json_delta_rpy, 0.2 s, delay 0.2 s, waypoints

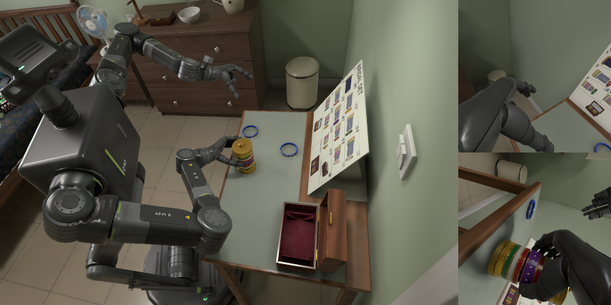R 388 131 73, 87 -19 -46, 22 98 0, 61, tips 17 8 125, 21 84 125, 4 85 125, -13 81 121, -28 85 110. L 441 374 202, 58 -35 -74, -58 -81 -8, 95, tips 15 8 124, 24 -101 126, 6 -102 125, -10 -40 66, -21 -39 60. Camera 430 -557 915, -8 64 -76, 98 -9 -18

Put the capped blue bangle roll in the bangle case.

{"right": {"position": {"x": 7.8, "y": -32.0, "z": 28.8}, "rotation": {"roll": 8.2, "pitch": 4.2, "yaw": -5.9}, "grip": 0.48, "thumb": {"thumb_x": 0.5, "thumb_y": 38.2, "thumb_z": -8.1}, "index": {"index_x": -0.5, "index_y": -22.4, "index_z": -3.1}, "middle": {"middle_x": 0.3, "middle_y": -13.4, "middle_z": -2.2}, "ring": {"ring_x": 0.0, "ring_y": -4.4, "ring_z": -0.5}, "little": {"little_x": -0.1, "little_y": -0.5, "little_z": 0.0}}, "left": {"position": {"x": 0.1, "y": 0.7, "z": -0.2}, "rotation": {"roll": 0.1, "pitch": 0.0, "yaw": 0.0}, "thumb": {"thumb_x": 0.1, "thumb_y": 0.0, "thumb_z": 0.2}, "index": {"index_x": -0.1, "index_y": 0.1, "index_z": 0.0}, "middle": {"middle_x": -0.1, "middle_y": 0.0, "middle_z": 0.0}, "ring": {"ring_x": 0.0, "ring_y": 0.0, "ring_z": -0.1}, "little": {"little_x": 0.2, "little_y": 0.0, "little_z": 0.1}}}
